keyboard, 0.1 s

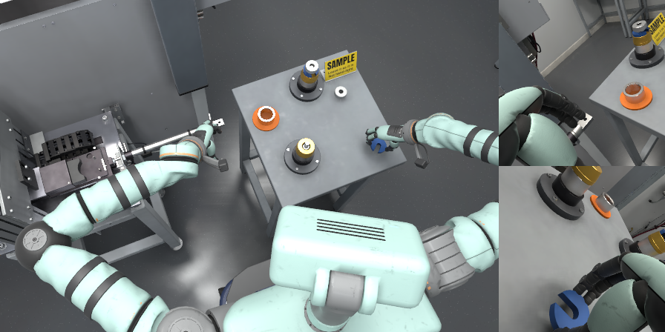R 383 1126 444, 0 100 0, -90 0 43, 37, tips 13 13 104, 18 63 105, 3 62 105. L -65 976 379, 30 95 1, 1 0 -100, 70, tips 13 2 105, 18 -80 106, 3 -80 105. Base. Camera 1155, 1 95 32, 100 -1 0

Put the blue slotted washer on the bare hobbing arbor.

R> a15 r10 s3 q1 x15
